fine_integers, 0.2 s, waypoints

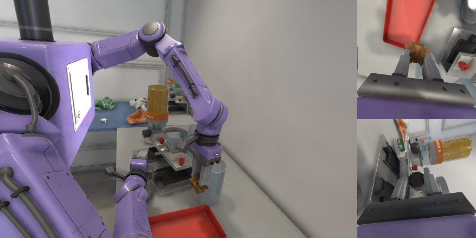R 299 102 140, 24 97 0, 0 0 100, 33. L 454 -81 171, -1 1 -100, -28 96 1, 30. Base. Camera 253 -525 538, 24 90 -36, 97 -22 8
29949,10204,14034,2591,20951,20954,3320,45386,-8101,17093,4414,-31035,-112,3041,0,0,0

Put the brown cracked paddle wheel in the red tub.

29932,10233,14037,2589,20949,20948,4,45956,-11587,12781,4430,-31106,39,2,-2,-1,-4
